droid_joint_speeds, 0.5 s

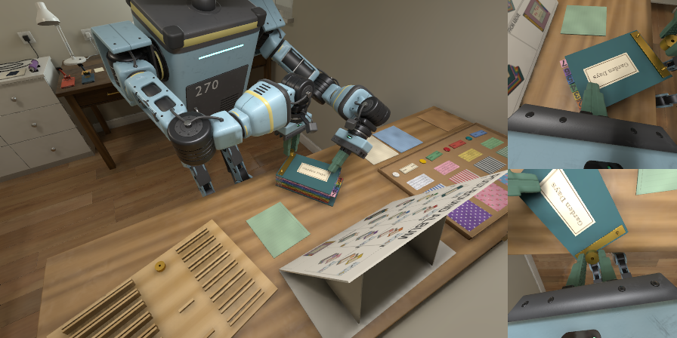R joints 96 7 -81 95 77 -98 -91, 418 39 104, 0 -1 -100, -5 -100 1, 24. L joints 67 25 -38 79 -96 85 -75, 548 99 67, -6 -69 -72, -95 25 -16, 0. Torso joints 456. Base. Camera 803 -449 600, -55 47 -69, 67 74 -3

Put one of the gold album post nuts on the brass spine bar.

[-0.03, -0.11, -0.07, -0.08, -0.04, 0.06, -0.33, 1.00, 0.00, 0.00, 0.00, 0.00, 0.00, 0.00, 0.00, 1.00, 0.000, 0.000, 0.000, 0.000]
